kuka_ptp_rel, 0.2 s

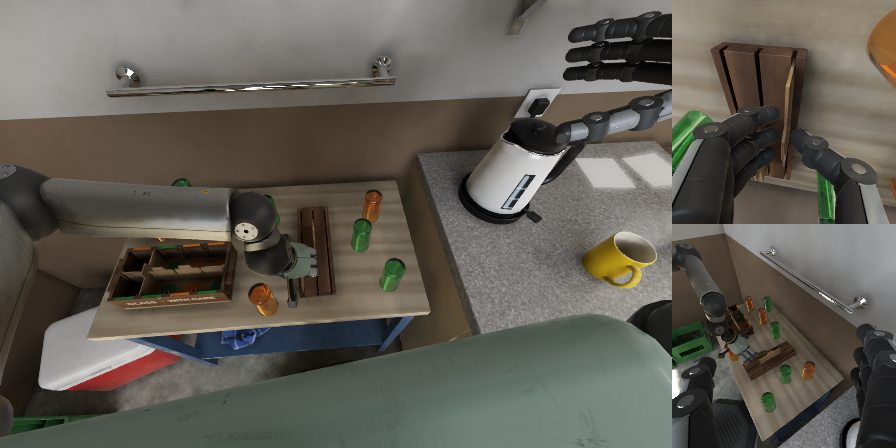R joints 70 135 -49 136 -15 52 -171, 353 -327 544, 57 69 -44, 79 -61 7, 126, tips 0 -75 145, 23 74 147, 0 74 147, -23 74 147. L joints 80 23 -106 120 -68 -37 86, 425 18 83, 31 -17 -93, 14 98 -13, 10, tips 0 15 145, 23 -13 147, 0 -13 147, -23 -14 147. Torso joints 753. Base. Camera 122 -15 707, 54 -10 -83, -19 -98 0

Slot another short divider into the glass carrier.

L: PTP_REL {A1 -0.34, A2 0.38, A3 -0.02, A4 -0.14, A5 0.81, A6 -0.01, A7 -0.84}
L: GRIP(0.4)
L: SET_thumb({thumb_x 0.0, thumb_y -2.8, thumb_z 0.0})
L: SET_index({index_x 0.0, index_y 2.8, index_z 0.0})
L: SET_middle({middle_x 0.0, middle_y 3.3, middle_z 0.0})
L: SET_ring({ring_x 0.0, ring_y 2.8, ring_z 0.0})
